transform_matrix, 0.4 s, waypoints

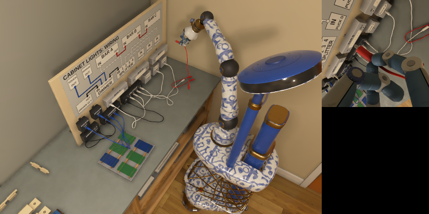R 532 -210 410, 57 7 -82, -82 -10 -57, 13, tips 0 28 102, 7 -1 142, -8 -1 142. Base. Camera -148 976 1360, 38 -53 -76, -82 -57 0
matrix: 0.122 -0.816 0.566 0.532 -0.993 -0.096 0.075 -0.210 -0.006 -0.571 -0.821 0.410; gripper: 0.013; thumb: 0.000 0.028 0.102; index: 0.007 -0.001 0.142; middle: -0.008 -0.001 0.142
base: 0.000 0.000 0.000

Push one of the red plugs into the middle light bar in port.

matrix: 0.101 -0.818 0.566 0.532 -0.995 -0.080 0.062 -0.208 -0.005 -0.569 -0.822 0.428; gripper: 0.014; thumb: 0.000 0.029 0.102; index: -0.009 -0.003 0.132; middle: 0.008 -0.002 0.133
